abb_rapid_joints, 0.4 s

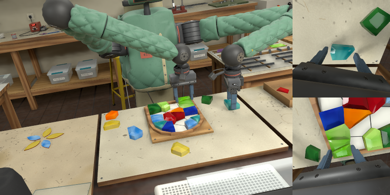R joints 121 18 -117 126 -74 60 98, 518 72 840, 1 1 -100, 0 -100 -1, 58. L joints 108 60 -109 128 94 -82 -37, 599 261 826, 0 0 -100, -97 23 0, 81. Torso joints 479. Camera 1546 -165 1371, -90 6 -43, 12 98 -13
T_ROB_R: MoveAbsJ [121.3,17.6,-116.5,126.4,-74.2,60.4,97.6], vmax, fine, tool0;
T_ROB_R: g_MoveTo 58.4;
T_ROB_L: MoveAbsJ [107.7,60.5,-109.1,128.3,94.4,-81.8,-37.4], vmax, fine, tool0;
T_ROB_L: g_MoveTo 81.1;
Set_torso [479.2];

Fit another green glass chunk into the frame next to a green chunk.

T_ROB_R: MoveAbsJ [121.0,17.3,-117.0,126.3,-74.4,60.1,97.7], vmax, fine, tool0;
T_ROB_R: g_MoveTo 68.4;
T_ROB_L: MoveAbsJ [107.5,60.5,-109.2,128.3,94.3,-81.6,-37.5], vmax, fine, tool0;
T_ROB_L: g_MoveTo 32.9;
